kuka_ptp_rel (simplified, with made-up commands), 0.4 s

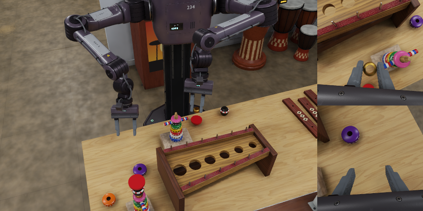R joints 100 62 -113 104 -56 -20 -45, 569 -315 104, 46 -6 -88, -12 -99 0, 60. L joints 106 16 -101 91 -70 -6 -33, 569 -15 203, 40 -13 -91, -32 -95 0, 27. Torso joints 714. Base. Camera 1420 -218 1085, -71 4 -70, 10 99 -5

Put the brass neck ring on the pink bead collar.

R: PTP_REL {A1 0.18, A2 -0.13, A3 0.11, A4 0.10, A5 -0.35, A6 0.01, A7 0.25}
L: PTP_REL {A1 0.93, A2 -12.21, A3 0.71, A4 -10.90, A5 0.08, A6 3.61, A7 -1.48}
L: GRIP(14.3)
SET_torso({t1 -1.4})
